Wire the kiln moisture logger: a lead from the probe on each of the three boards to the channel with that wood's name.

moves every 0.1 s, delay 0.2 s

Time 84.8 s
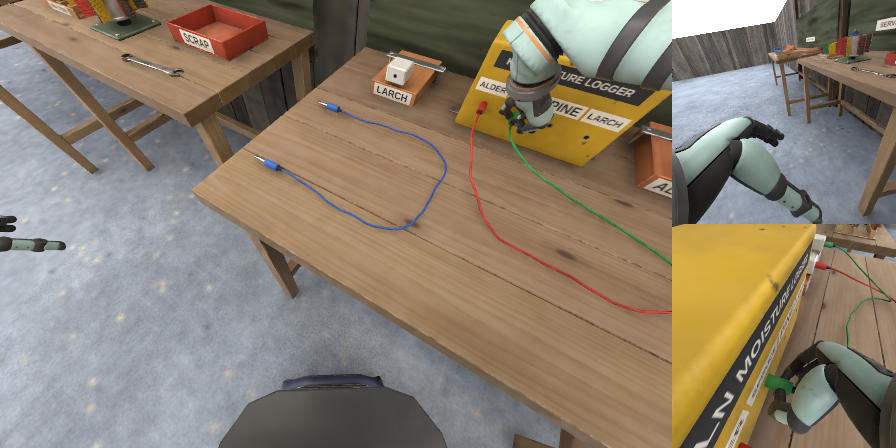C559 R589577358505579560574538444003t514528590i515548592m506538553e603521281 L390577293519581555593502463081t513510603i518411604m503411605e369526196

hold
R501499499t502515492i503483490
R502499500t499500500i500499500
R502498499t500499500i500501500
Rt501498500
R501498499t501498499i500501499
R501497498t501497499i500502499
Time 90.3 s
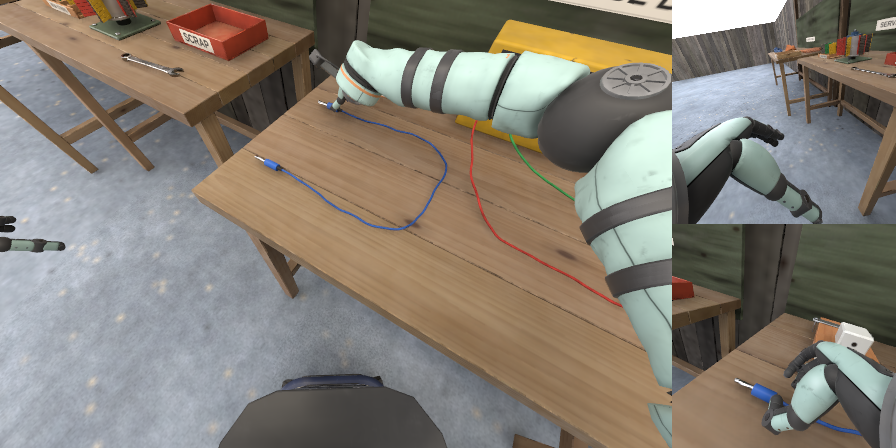C559 R502585386456583533553495584016t514519591i514559592m506536563e563535299 L390577292519581555593502463081t513510603i518411604m503411605e369526195

R497508500t501500501i500502501
R500503500
R501500499t500499500
hold
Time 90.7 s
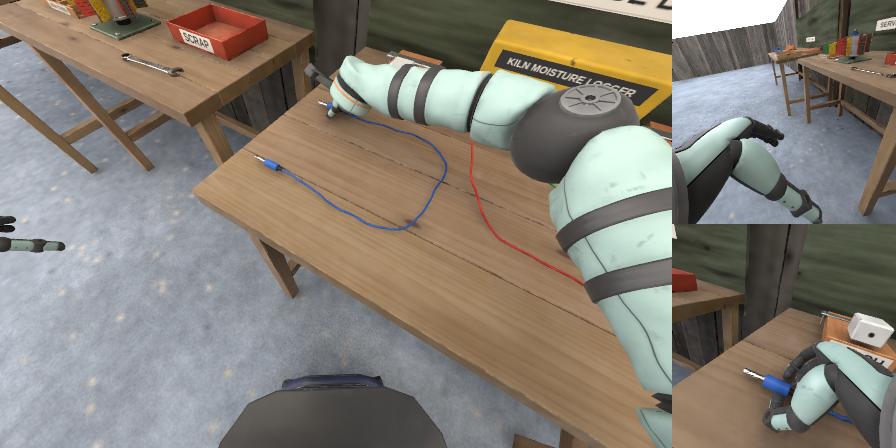C559 R500590387455583532553495585014t514521590i514557591m506537562e558539300 L390577292519581555593502463081t513510603i518411604m503411605e369526195

hold
Rt500503500i500497500
Rt500504500i500495500
Ri500495500
Rt500503500i500495500
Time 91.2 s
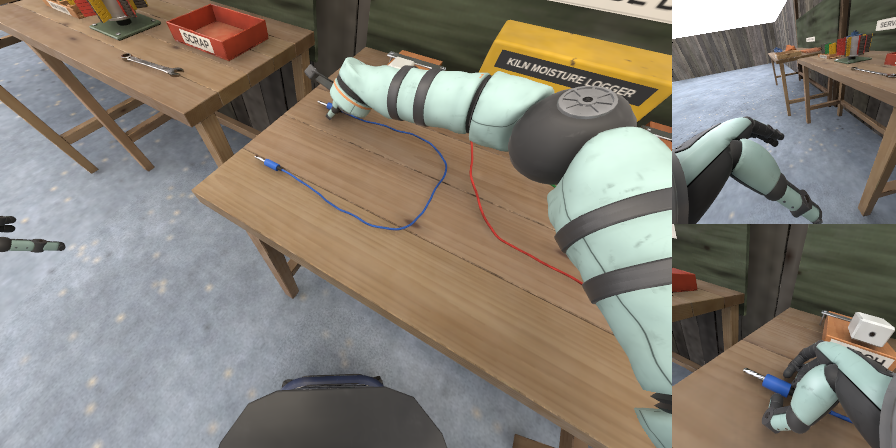C559 R500590387455583533553495585015t514520590i514558592m506537562e558540300 L390577292519581555593502463081t513510603i518411604m503411605e369526195

Ri501495500
Rt501502500i501495500
Rt501503500i501495500
Rt500499500i500499500
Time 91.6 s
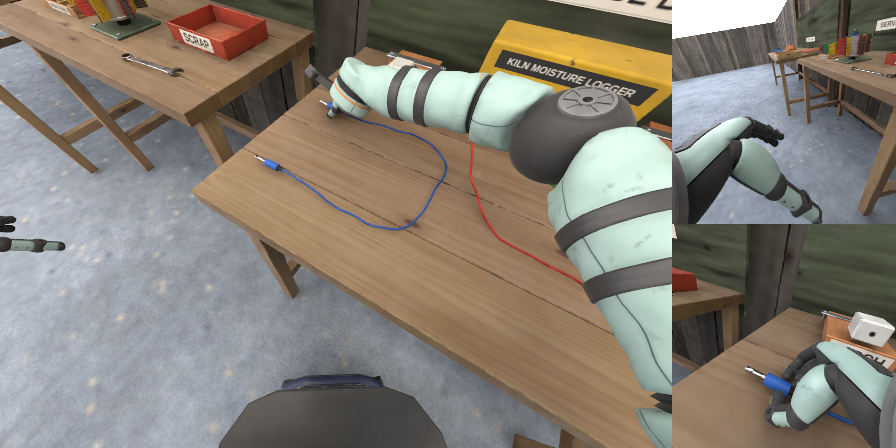C559 R500590387455583533553495585008t514524590i515553592m506537562e558540300 L390577292519581555593502463081t513510603i518411604m503411605e369526195

Rt500502499i500497498m500499499
Rt500506497i501493496m500500497
Rt501510495i502491494
R501497499t501509496i502492495m500500497
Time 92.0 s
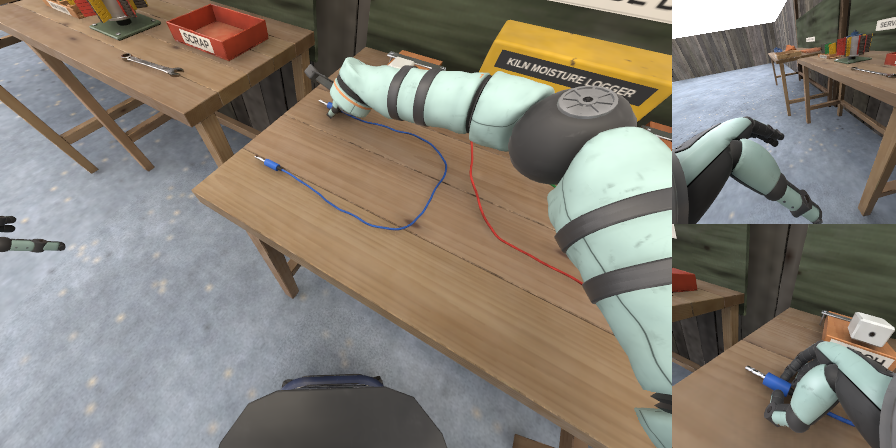C559 R500590387455583533553495585006t515524591i515550592m506537562e558540300 L390577292519581555593502463081t513510603i518411604m503411605e369526195

R501495499t501510496i502491495m500500497
R501491498i501491496
R501487498m500500497
R501482498
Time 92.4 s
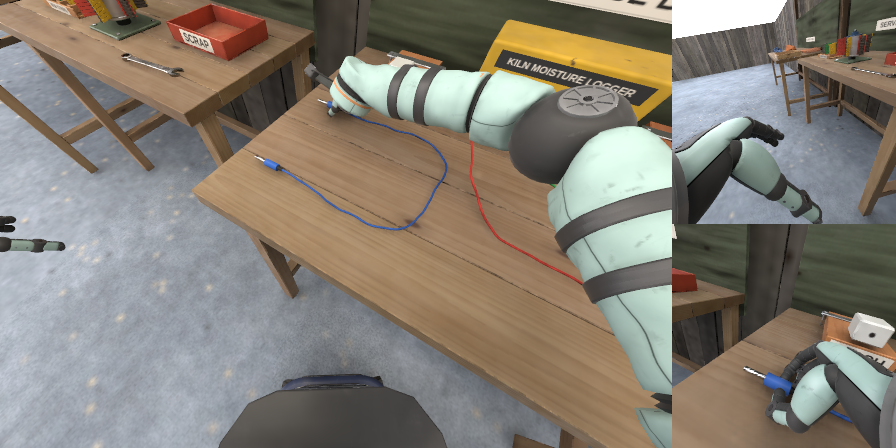C559 R500589387455583533553495585004t515526589i516548591m506537559e558539300 L390577292519581555593502463081t513510603i518411604m503411605e369526195

R501478498
R501478498m500500498
R500481498
R500488498
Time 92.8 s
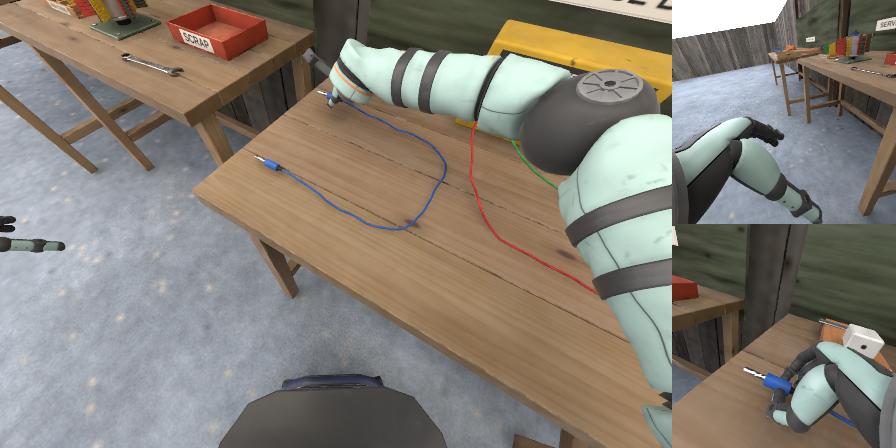C559 R500583387455583533553495585003t514527590i515548592m506537556e559535299 L390577292519581555593502463081t513510603i518411604m503411605e369526195

Rm500501498
hold
hold
R506497497499503501500
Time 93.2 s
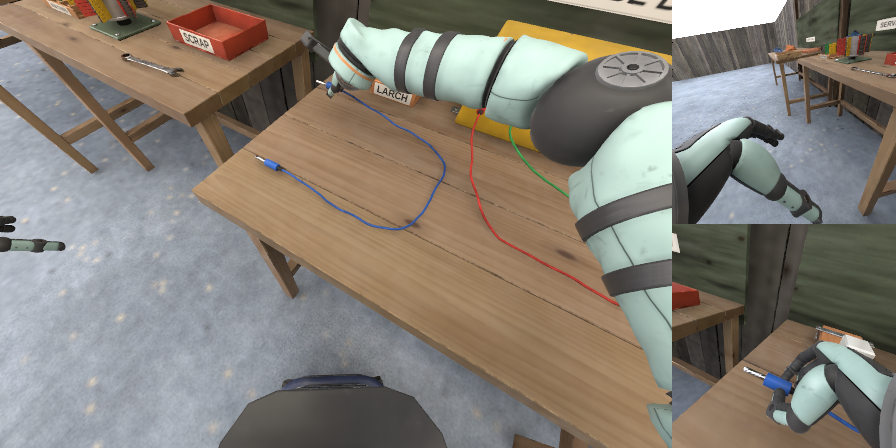C559 R500578387455583533553495585003t514527590i515548592m506537554e559533299 L390577293519581555593502463081t513510603i518411604m503411605e369526196

R511496496497507502500
R511496496495511503500
R509497496494513504500
R508497496493514505500
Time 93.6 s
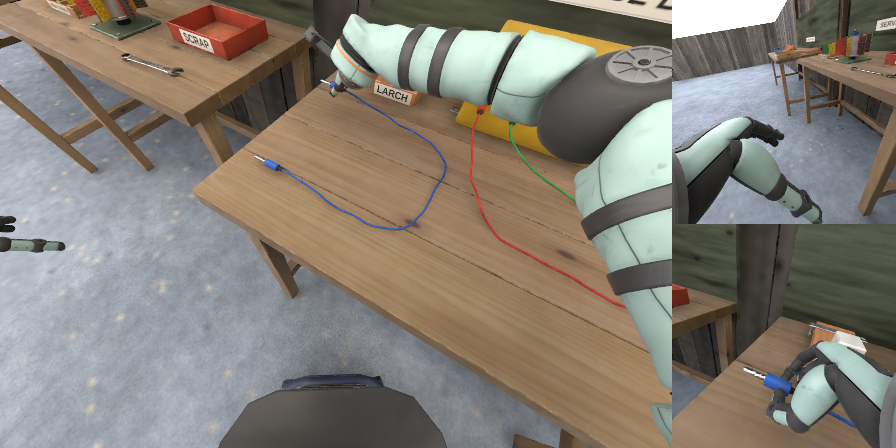C559 R502577386456583533557498582004t514527590i515548592m506538553e560532299 L390577292519581555593502463081t513510603i518411604m503411605e369526195

R508497496493515506500
R508497496494516507500
R508497496494516507500
R508497496494515507500
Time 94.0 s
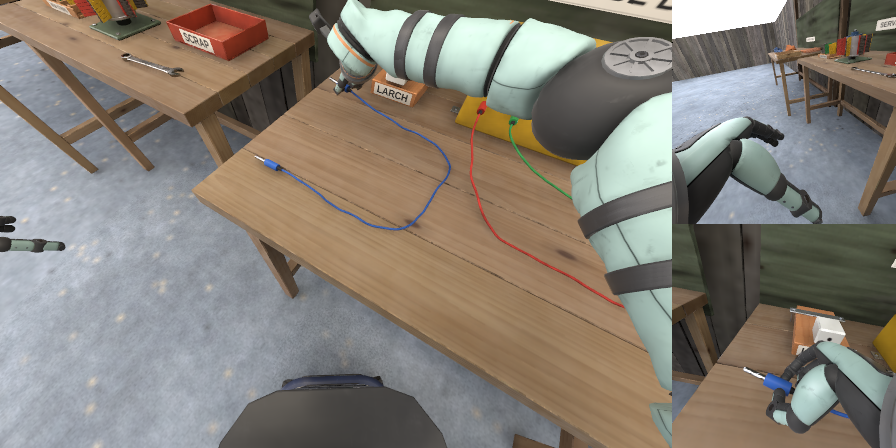C559 R505577385457583534573510568004t514527590i515548592m506538553e558530299 L390577292519581555593502463081t513510603i518411604m503411605e369526195

R508497496495515507500
R508497496496516507500
R508498496496516508500
R509498496496515508500
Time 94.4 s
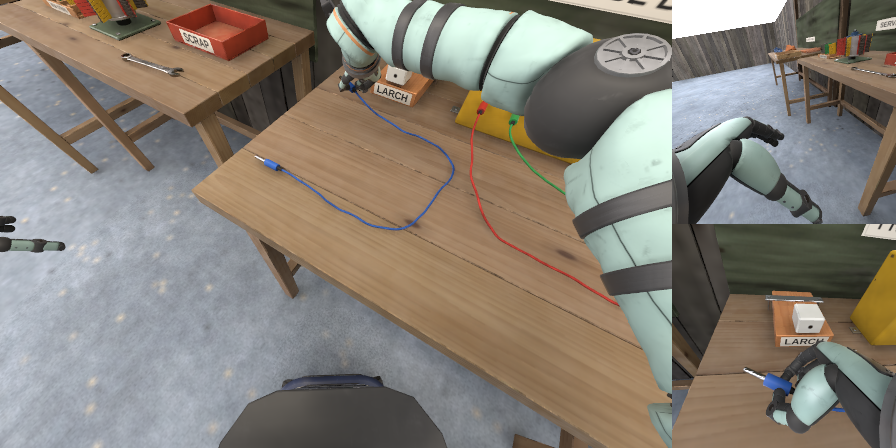C559 R509576384456581538586526544004t514527590i515548592m506538553e555530298 L390577292519581555593502463081t513510603i518411604m503411605e369526195

R509497496497515508500
R509497496497515508500
R509498496498515509500
R508498496499516509500
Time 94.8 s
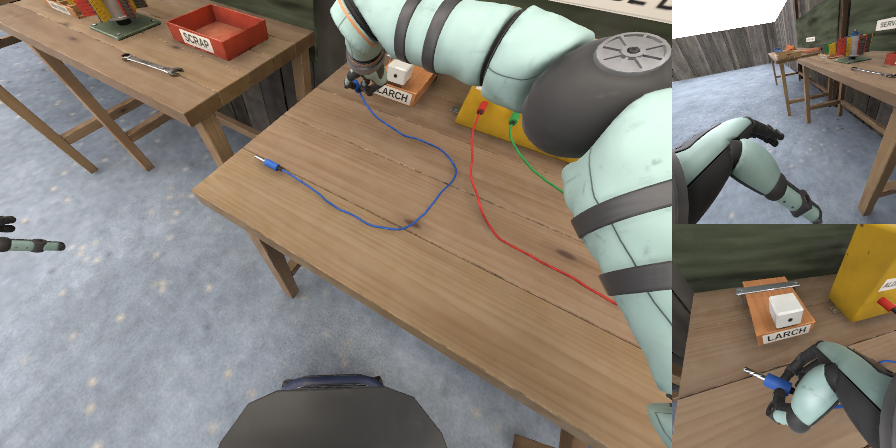C559 R512576383456578544590539521004t514527590i515548592m506538553e555529298 L390577292519581555593502463081t513510603i518411604m503411605e369526195

R508498496499516509500
R508498496499515509500
R508498496500515509500
R509498497500515509500
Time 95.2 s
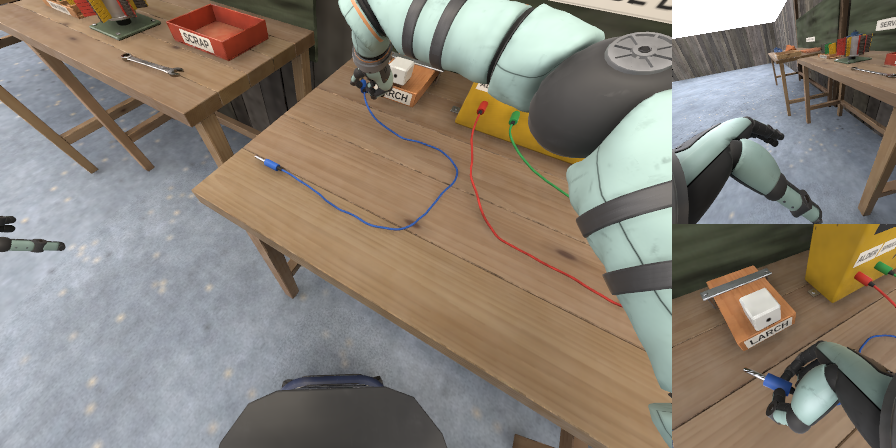C559 R515575383457573553586551499004t514527590i515548592m506538553e556529299 L390577292519581555593502463081t513510603i518411604m503411605e369526195

R509498497501515509500
R508499497502515509500
R508499497502515509500
R508498497502515508500
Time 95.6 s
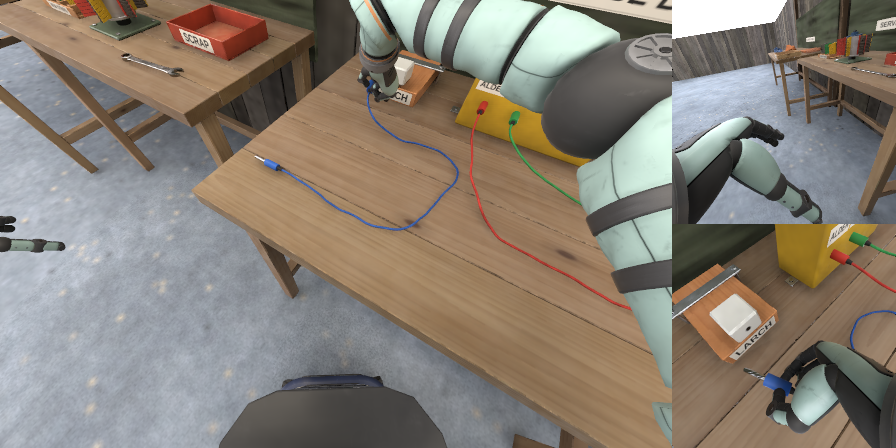C559 R519575382461566564576563481004t514527590i515548592m506538553e560530299 L390577292519581555593502463081t513510603i518411604m503411605e369526195

R508499498503515508500
R507499499503514508500
R508500500503512507500
R511501505502508504500
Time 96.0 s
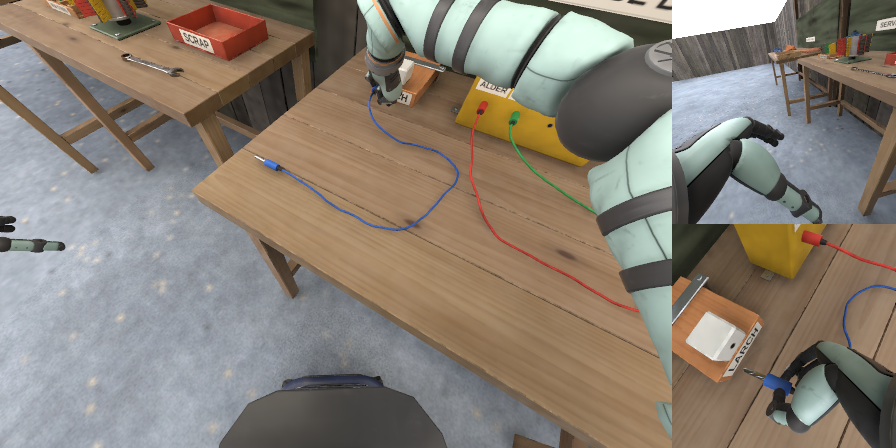C559 R522575382469559575561573468004t514527590i515548592m506538553e564531299 L390577292519581555593502463081t513510603i518411604m503411605e369526195

R511502509
R507501506501501500500
hold
hold
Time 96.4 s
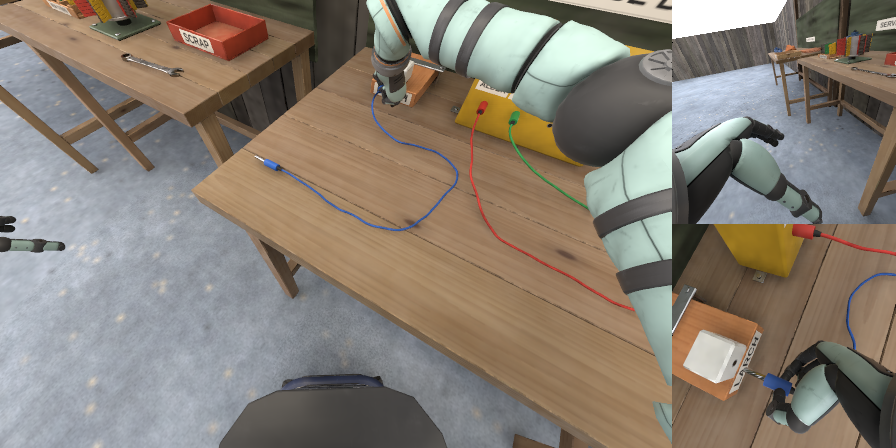C559 R526576385474556579554576464004t514527590i515548592m506538553e564532299 L390577292519581555593502463081t513510603i518411604m503411605e369526195

hold
hold
R502498499500500501500
R503498501499500501500
R504497502498501502500
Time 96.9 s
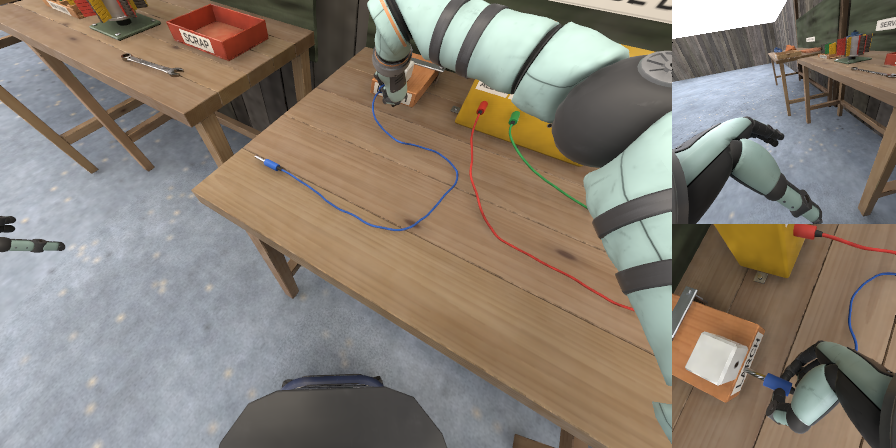C559 R526576386474555579553576464004t514527590i515548592m506538553e565533299 L390577292519581555593502463081t513510603i518411604m503411605e369526195

R504497502
R504498502499500500500
R504499503
R504499503
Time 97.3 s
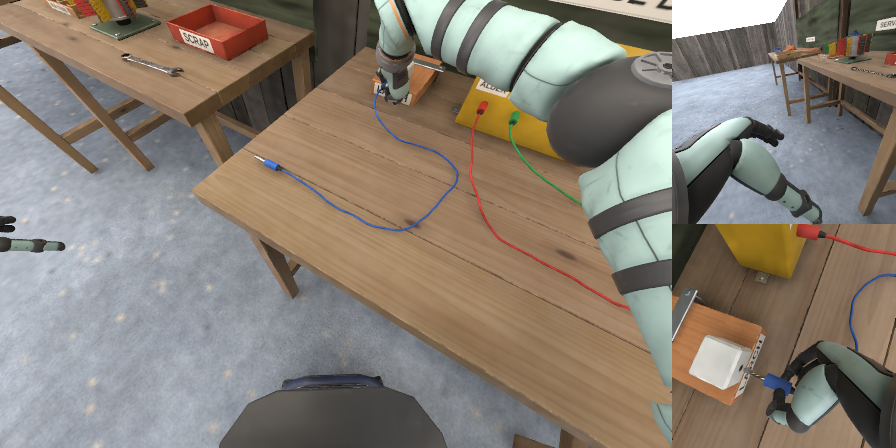C559 R528576387474557578552577462004t514527590i515548592m506538553e563533299 L390577292519581555593502463081t513510603i518411604m503411605e369526195

R504499502
R503498502
hold
R502498499
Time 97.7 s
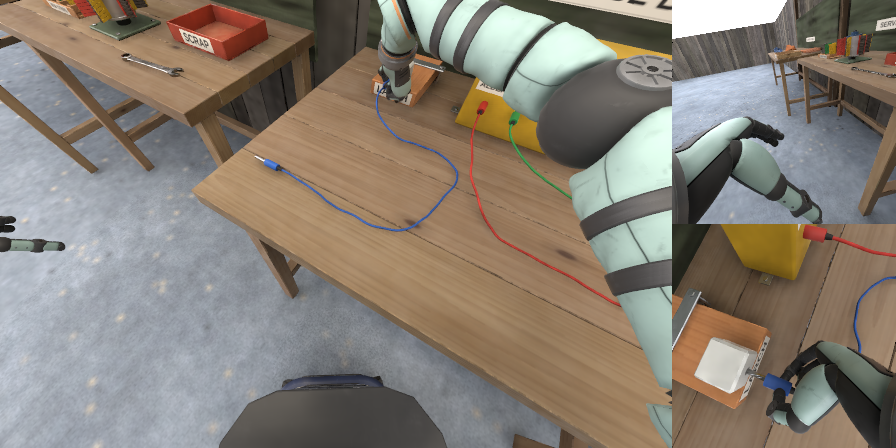C559 R529576389474557578552576461004t514527590i515548592m506538553e561533299 L390577292519581555593502463081t513510603i518411604m503411605e369526195

hold
hold
R502499499t502512495i502488492
R502499500t504520489i505480485m500500501
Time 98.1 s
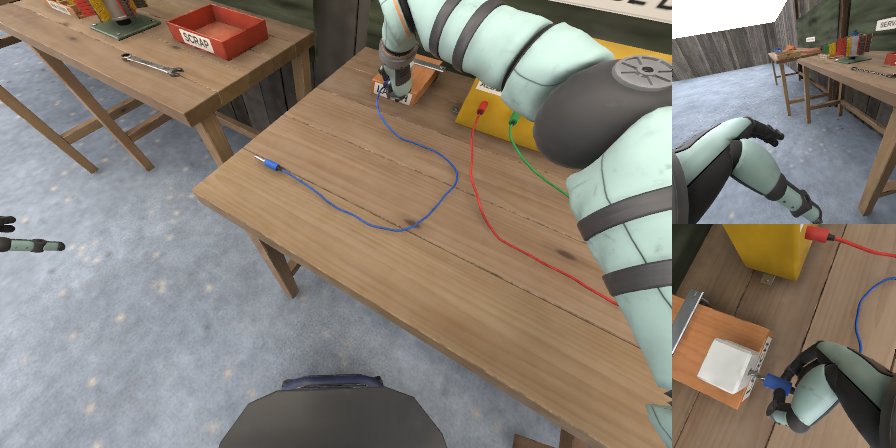C559 R529576389474557578552576462004t514527590i515548592m506538553e560534299 L390577292519581555593502463081t513510603i518411604m503411605e369526195

R503498501t505527481i506475477
R504497503
R505498505t505528480i506474476m500500499
R507498507t506527481
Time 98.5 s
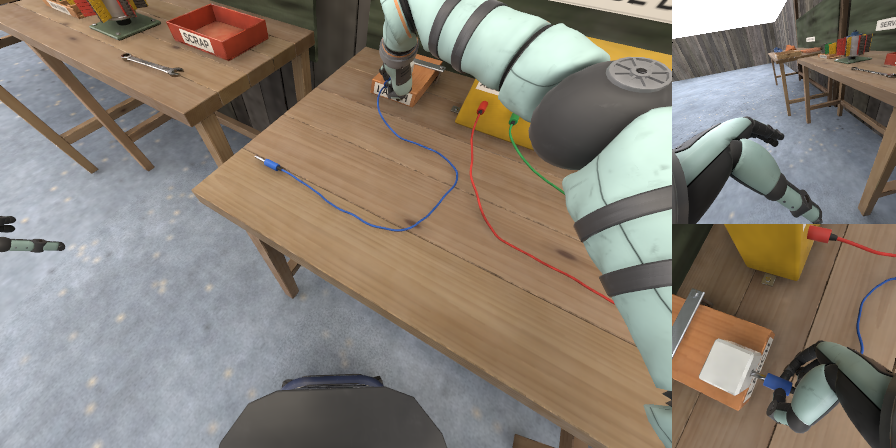C559 R530576390474557578552576461003t514527590i516548591m506538554e560534299 L390577292519581555593502463081t513510603i518411604m503411605e369526195

R508498508
R508498507
R509498507
R508499505e465507496
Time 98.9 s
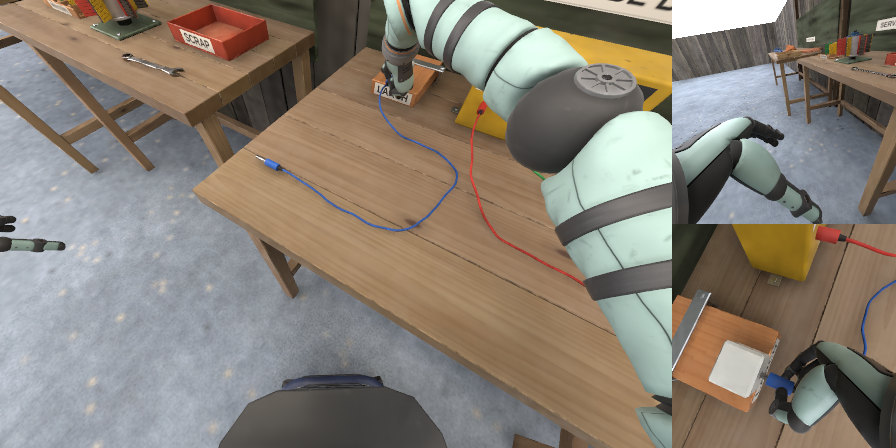C559 R531576394473557578552576461002t513529589i515550592m506538553e555535300 L391577293519581555593502463081t513510603i518411604m503411605e369526196

R506499501e475505496
Re489503498
hold
hold
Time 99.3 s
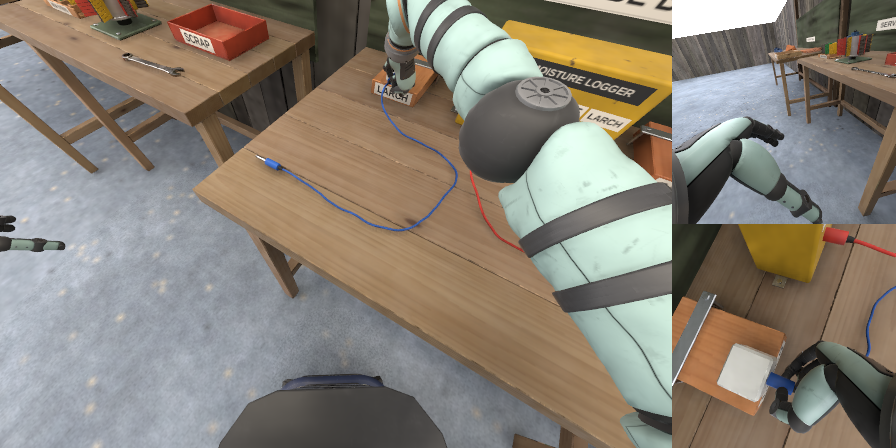C559 R532576396473557578552576461002t513530589i515550592m506538553e543537299 L391577293520581555593502463081t513510603i518411604m503411605e370526196

hold
hold
R504498499e520497502
R503498496e536494505
R503499493e531495503
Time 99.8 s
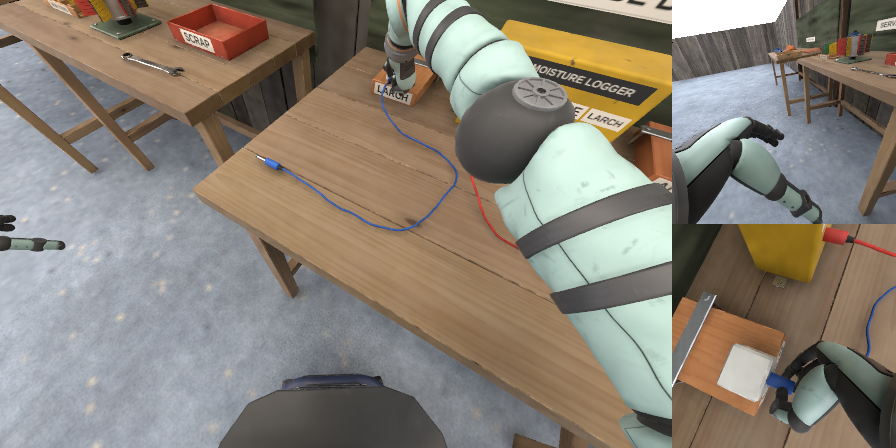C559 R532576396474557578552576461002t513530589i515550592m506538553e542537298 L391577293519581555593502463081t513510603i518411604m503411605e369526196

R501499492e517498501
Rt505526479i507473476e505500499
hold
hold
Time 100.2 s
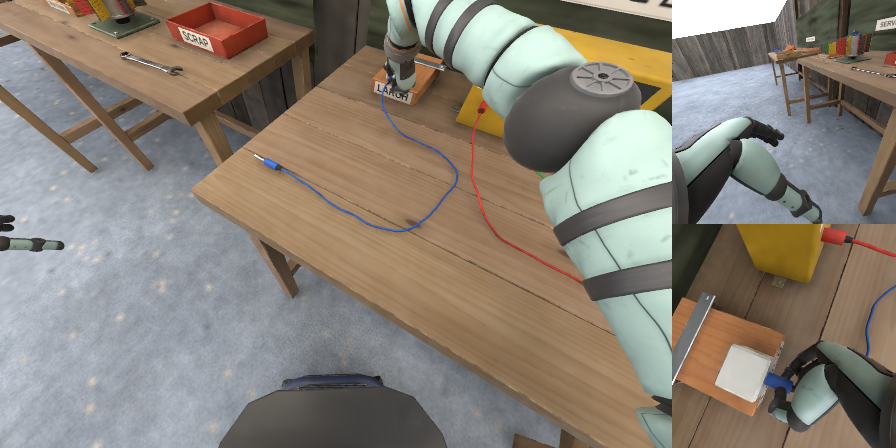C559 R532575394474557578552576462002t514529590i515549592m506538553e554535299 L390577292519581555593502463081t513510603i518411604m503411605e369526195

hold
R501498495t504522485i505478484
R502498496t501508496i501491496
Rt500499500i500501500
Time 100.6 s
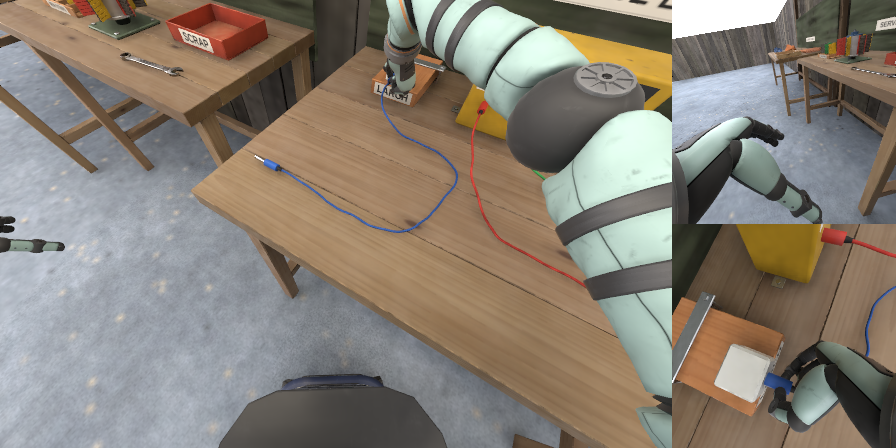C559 R532576394474557578552576462002t514529590i515549592m506538553e554535299 L390577292519581555593502463081t513510603i518411604m503411605e369526195

R502497496t500499500
R502497496t500499499i500502499
R502497495t501498499i500502499
R502497495t501495499i500505499m500500501
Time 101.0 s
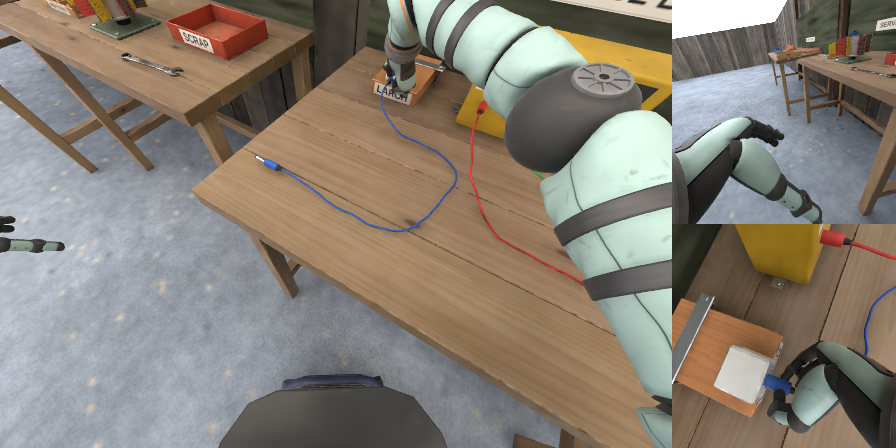C559 R532575394474557578552576462005t513527591i515551593m506538553e554535299 L390577292519581555593503463081t513510603i518411604m503411605e369526195

R503496494t500490500i499510499m500499505
R504491488500499500500t499489501i498511500m500498506
R503487482499498499500i499508500m500499506
R498486477498493497500t500496500m500500505
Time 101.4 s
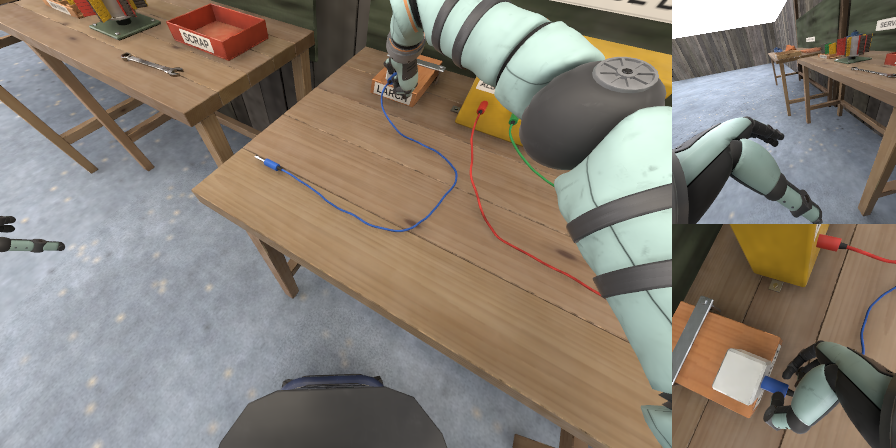C559 R533574392474557578552576462015t514520590i515558591m506537555e557534299 L390577292519581555593502463081t513510603i518411604m503411605e369526195

R491487475497487494500t500499500i500501500
R486489476496485493500m499500503
R484491478496485492500
R483493480497484491500
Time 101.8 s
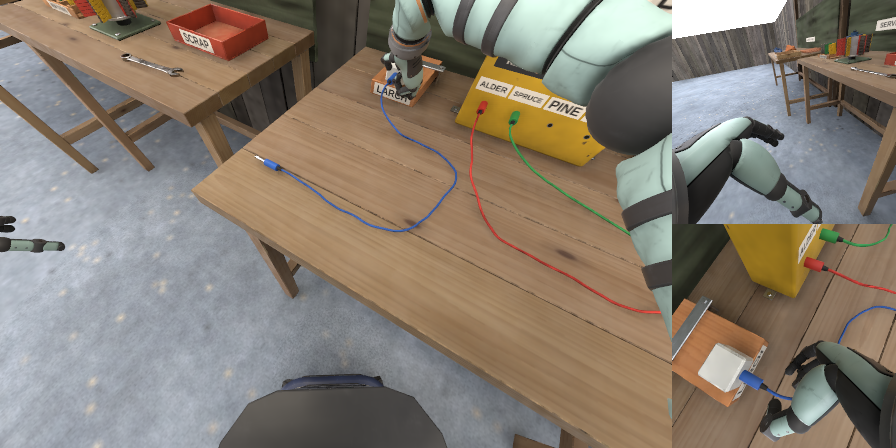C559 R531570384469560573560573466023t513515590i514564592m506537561e568528298 L390577292519581555593503463081t513510603i518411604m503411605e369526195

R482493481497484492500
R482494481497484492500
R481494481498484491500
R481494481499484491500
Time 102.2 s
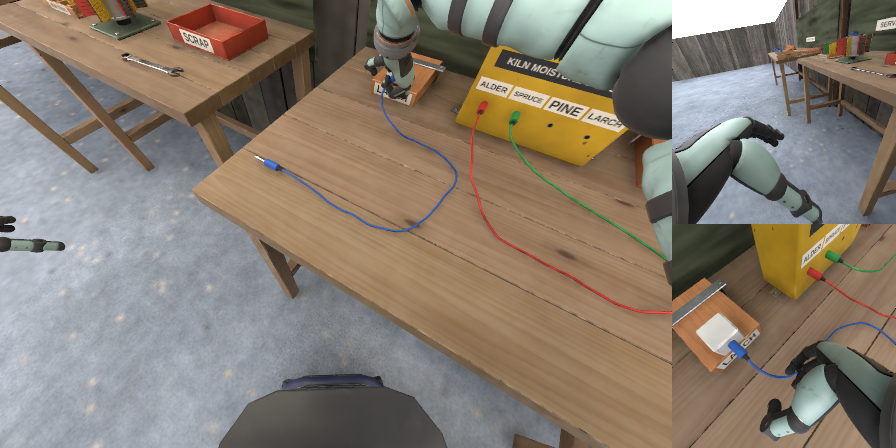C559 R522567374460569560577561481023t513515591i514564592m505536562e569522296 L390577292519581555593502463081t513510603i518411604m503411605e369526195

R481494481500484491500
R481494481500484491500
R482495481501484491500
R481494481501484492500
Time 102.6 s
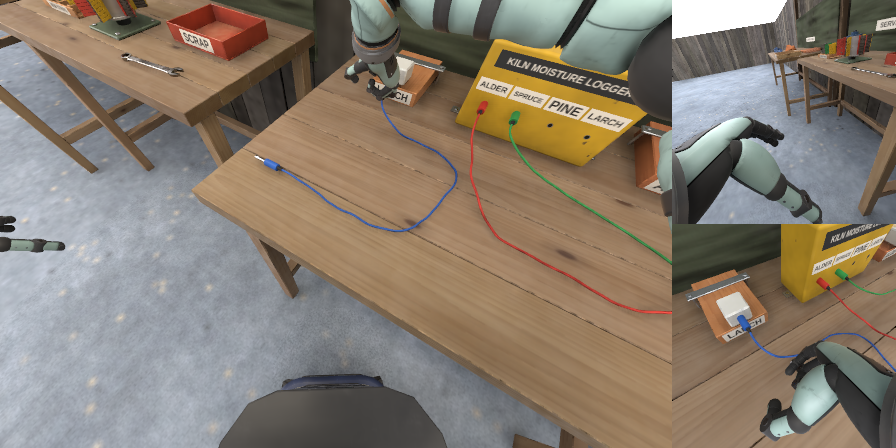C559 R514565367457575551586551498023t513515591i514564592m505536562e566518295 L390577292519581555593502463081t513510603i518411604m503411605e369526195

R481494481501485492500
R481494481502485492500
R481495480503484492500
R481497480504484492500
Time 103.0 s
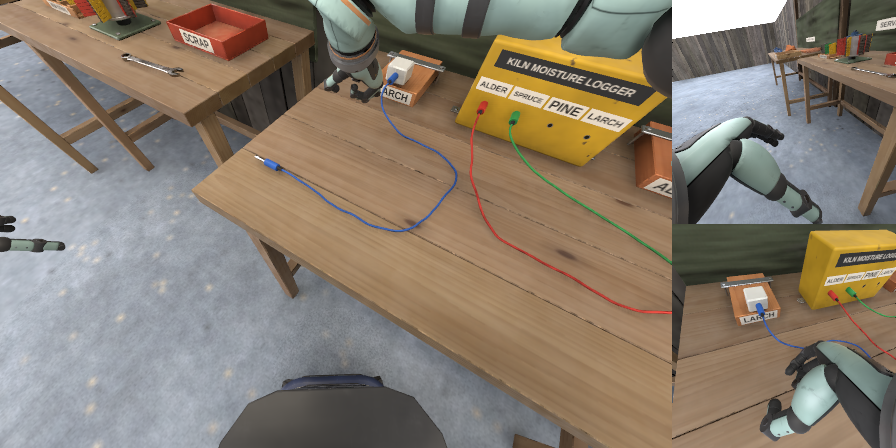C559 R504564357457580541590537523023t513515591i514564592m505536562e564513294 L390577293519581555593502463081t513510603i518411604m503411605e369526196

R481499481504484492500
R481502481504484492500
R481503481505484493500
R482505482506484493500
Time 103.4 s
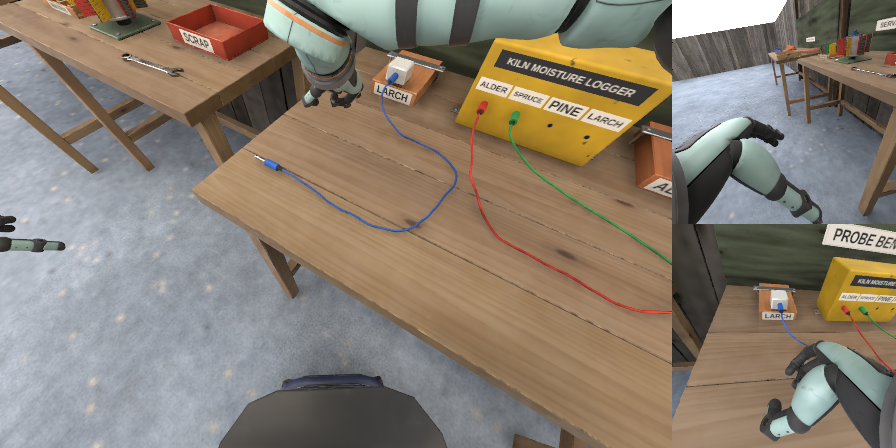C559 R496563350458583536586525544023t513515591i514564592m505536562e560510293 L390577293519581555593502463081t513510603i518411604m503411605e369526196

R483508482506485493500
R483511482506485494500
R484512483506485494500
R486512485506485495500
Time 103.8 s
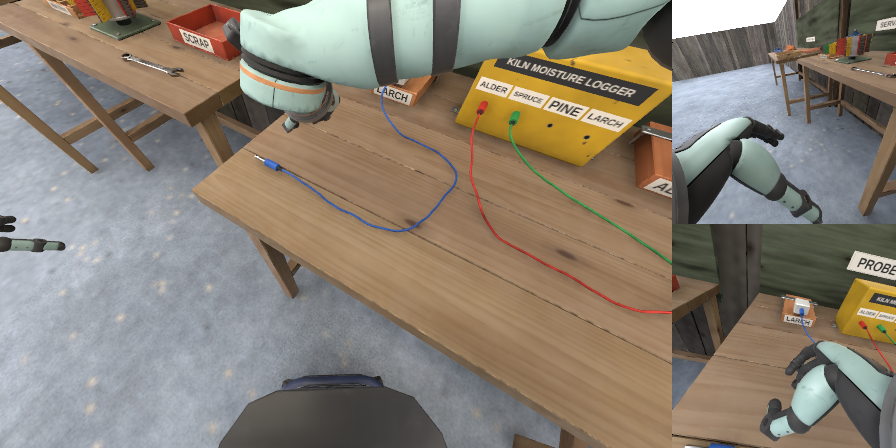C559 R486567341459585533573509567023t513515591i514564592m505536562e556508292 L390577293519581555593502463081t513510603i518411604m503411605e369526196

R488512486505487496500e495509504
R489512488504490497500
R491510490503493498500
R495505494502497500500
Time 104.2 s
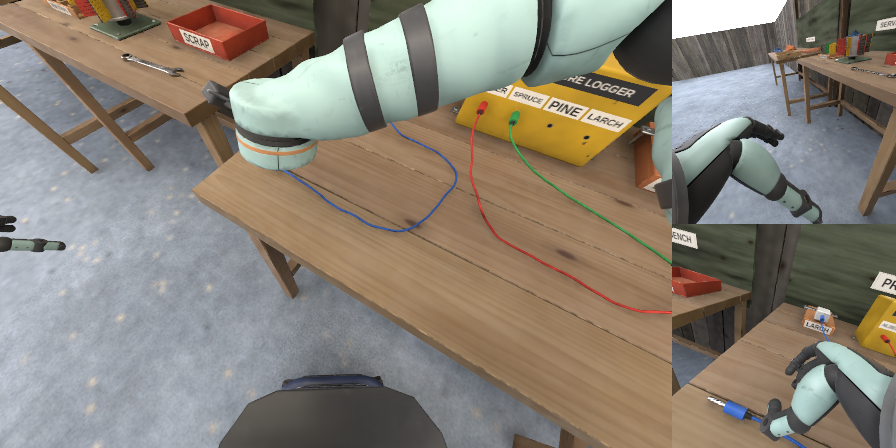C559 R480573335459586531558498581023t513515591i514564592m505536562e553510293 L390577293519581555593503463081t513510603i518411604m503411605e369526196

R499501497501499500500
hold
R502498499
R501499500t500502500i500497500
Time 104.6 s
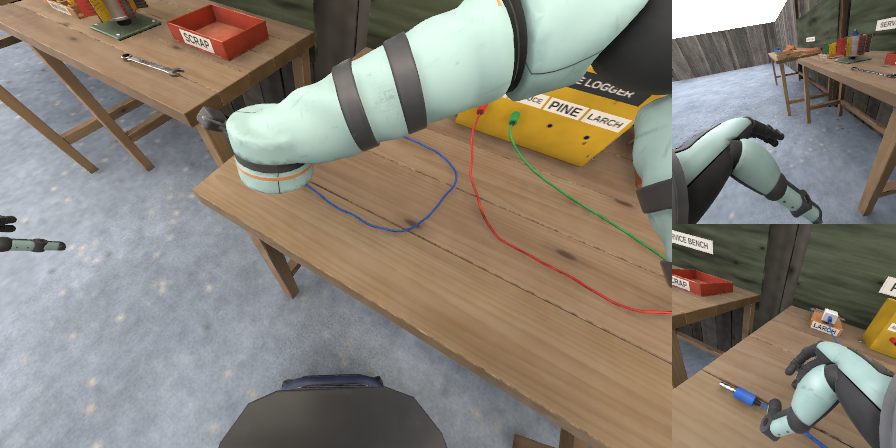C559 R478576333459586532554495584023t513515591i514564592m505536562e551511293 L390577293519581555593502463081t513510603i518411604m503411605e369526196

R496505503t501505500i501495500
R491512507
R488516509i500497500
R488518508t500501499i500498499
R490517506t500507498i501492497m501500498
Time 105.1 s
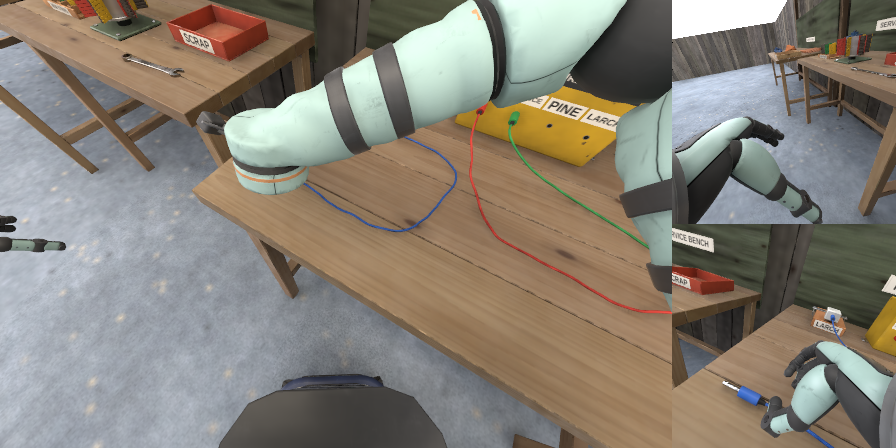C559 R476579335459586531554495584017t514518591i514560592m505536562e549514294 L390577293519581555593503463081t513510603i518411604m503411605e369526196

R493515504500499501500t499500500i500499500m501500500
R496511503t500504499i501495499m500500499
R498509502t500497501i499504502m500500501
R499504500
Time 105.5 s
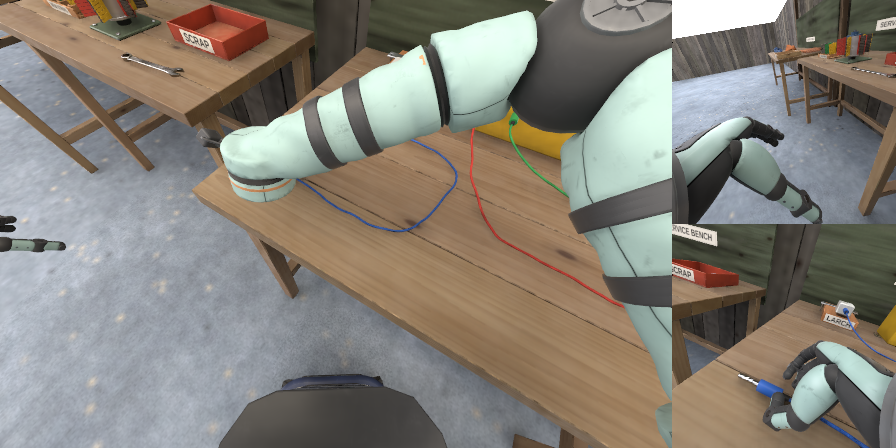C559 R471586338459586531554495584011t514522590i515555590m505536562e543521295 L391577293519581555593502463081t513510603i518411604m503411605e369526196

R500500499i499504501
hold
hold
Rt500503500i500497500
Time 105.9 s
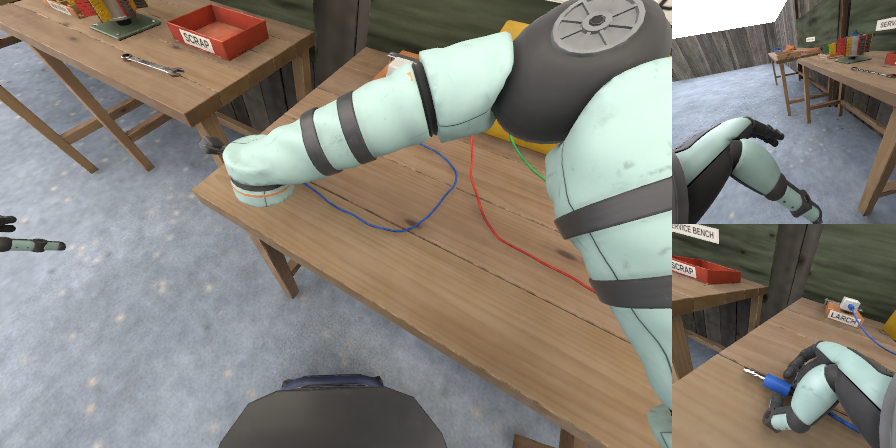C559 R470590339458585531553495584015t514520590i514558592m505536562e542523296 L391577293519581555593502463081t513510603i518411604m503411605e369526196

Rt501505500i501495500
hold
Ri501495500
Rt500502500i500495500
Ri500495500
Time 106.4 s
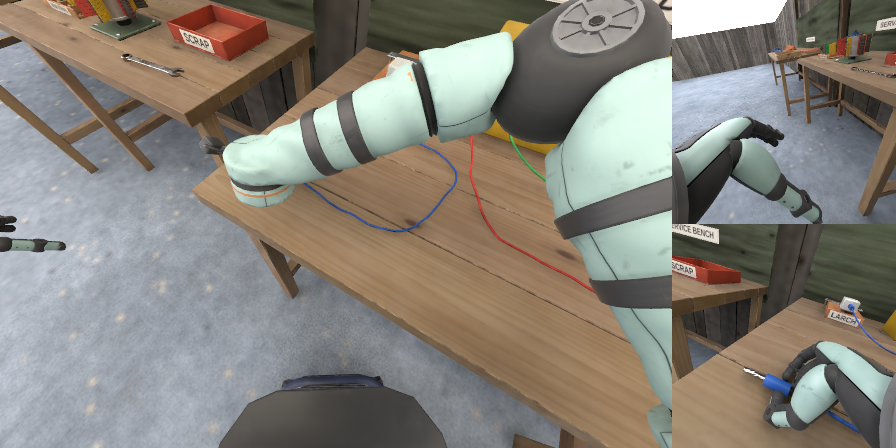C559 R470590339458585531553495584009t515524591i515554592m505536562e542523296 L391577293519581555593502463081t513510603i518411604m503411605e369526196

Rt500502500i500495500
Rt500499500i500499500
Rt500503498i501497498m500500499
Rt501507496i502493495m500500497
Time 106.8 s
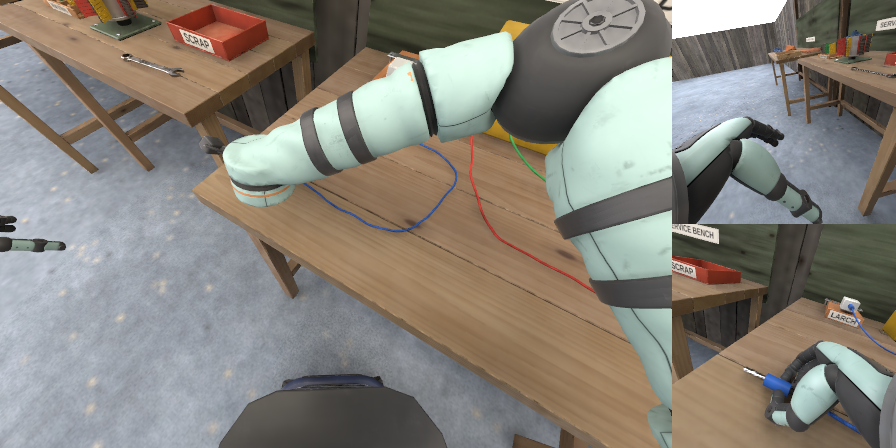C559 R470590339458585531553495584005t515525591i515550592m505536562e542523296 L391577293519581555593502463081t513510603i518411604m503411605e369526196

Rt501509495i502491494
R501497499i501492496m500500497
R501495499t501509496i501491496m500500497
R501491499t501509497
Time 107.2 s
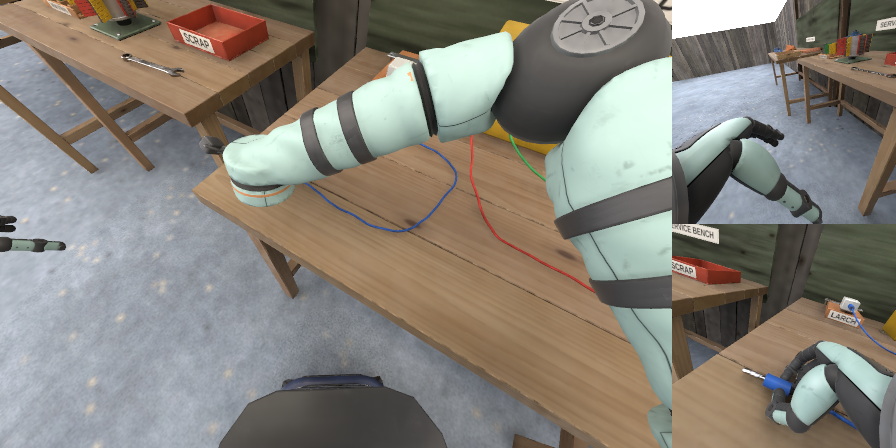C559 R470590339458585531553495584004t515526589i516549591m505536560e542523296 L391577293519581555593502463081t513510603i518411604m503411605e369526196

R501487499m500500497
R501482499
R501479499
R501479499m500500498
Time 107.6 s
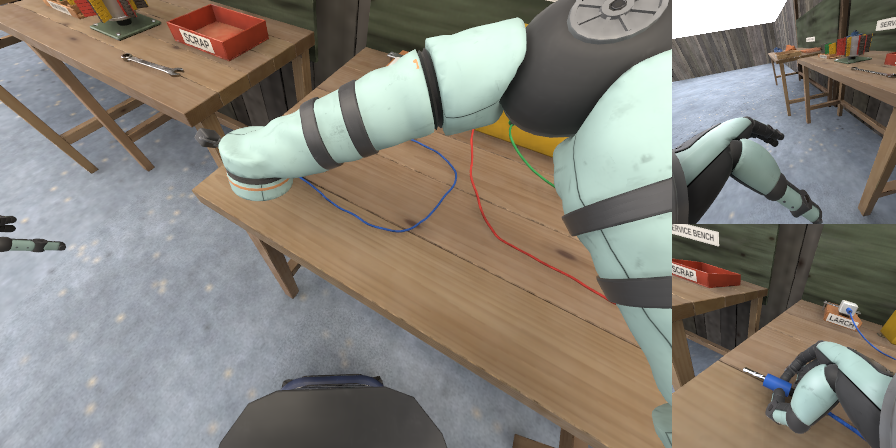C559 R470587339458585531553495584003t515526590i515548591m506536557e543521295 L391577293519581555593502463081t513510603i518411604m503411605e369526196

R501481499
R501488499
Rm500501498
hold
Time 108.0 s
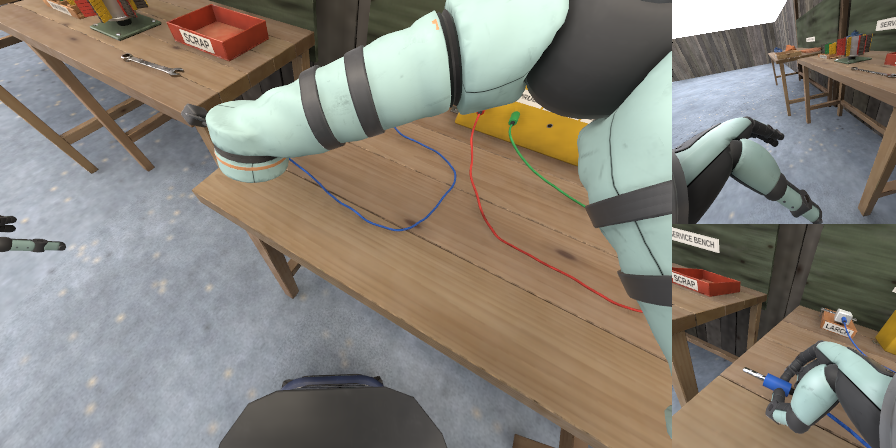C559 R470578339458585531553495584003t515526590i515548591m506536554e544516294 L391577293519581555593503463081t513510603i518411604m503411605e369526196

hold
R512491497500503500500
R524483496499506501500
R534479494498510502500
R542478493497514502500
